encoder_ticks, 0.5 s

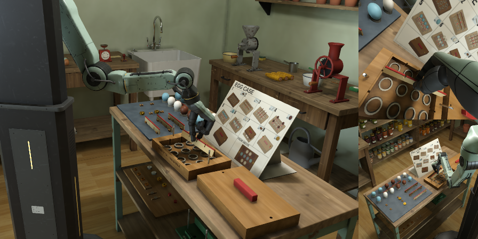R joints 93 20 78 5 -77 -29, 76 -575 81, -20 20 -96, 38 -89 -26, 0, tips 19 48 149, 22 66 150, 8 54 76, -14 52 68. Torso joints 834. Base. Camera -1223 -587 674, 93 6 -37, 8 -100 4
3101,2280,2941,2108,1172,1720,0,19,48,149,22,66,150,8,54,76,-14,52,68,834,0,0,2048

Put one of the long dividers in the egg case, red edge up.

3102,2279,2922,2113,1191,1727,0,21,62,143,24,52,145,8,54,76,-14,52,68,834,0,0,2048
